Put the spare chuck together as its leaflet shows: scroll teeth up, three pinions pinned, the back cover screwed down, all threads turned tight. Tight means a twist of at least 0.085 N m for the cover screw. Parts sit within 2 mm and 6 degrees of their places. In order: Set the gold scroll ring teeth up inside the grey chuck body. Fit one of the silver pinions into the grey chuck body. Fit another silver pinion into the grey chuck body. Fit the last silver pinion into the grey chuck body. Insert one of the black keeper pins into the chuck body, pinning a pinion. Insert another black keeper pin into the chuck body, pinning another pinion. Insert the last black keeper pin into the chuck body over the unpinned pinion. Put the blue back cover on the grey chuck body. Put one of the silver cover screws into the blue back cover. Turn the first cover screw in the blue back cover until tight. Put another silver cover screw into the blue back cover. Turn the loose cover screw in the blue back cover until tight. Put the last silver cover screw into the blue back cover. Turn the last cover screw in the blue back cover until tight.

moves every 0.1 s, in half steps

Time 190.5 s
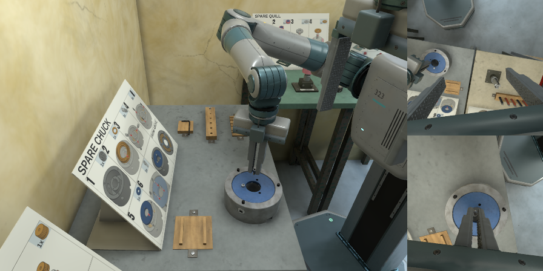C536 R533635394500600500594500466009e524562480 L553560338500600500532500405128e625522304

R523508418498442500500
R516518445498460500500
R508518473
hold
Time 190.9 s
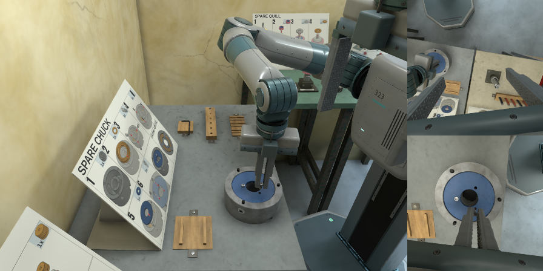C536 R535637384500600500599500487009e524565469 L553560338500600500532500405128e625522304

hold
R502500502
hold
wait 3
R501500506
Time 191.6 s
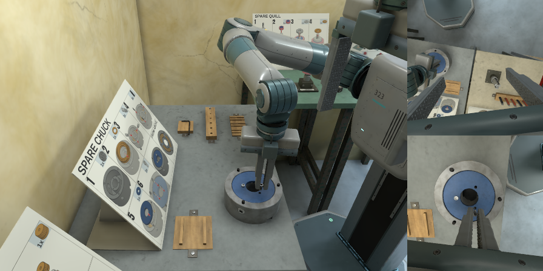C536 R535637384500600500599500488009e524566468 L553560338500600500532500405128e625522304

hold
hold
R501498504
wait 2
R502500502
